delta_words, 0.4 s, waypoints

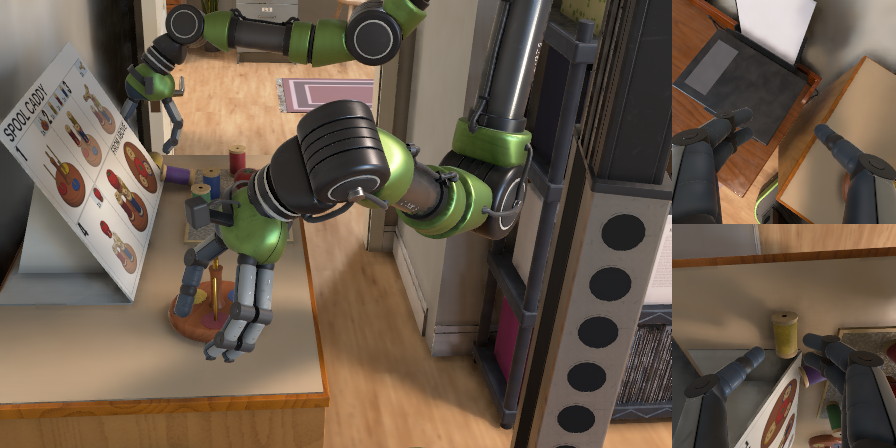R -328 587 1382, -1 98 -19, 99 4 15, 42, tips 0 -30 145, 12 29 146, -12 29 147. L -112 471 647, -41 87 -29, -58 0 81, 67, tips 0 43 145, 12 -42 146, -12 -42 146. Base. Camera 1629, 2 47 88, 100 -5 0

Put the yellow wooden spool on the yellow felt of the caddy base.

R down 33 near 2 tipaway 4 tipleft 1 close 1t500500499i500500500m500500500 L right 0 tipaway 0 open 1t500500500i500500500m500500500 B500500500
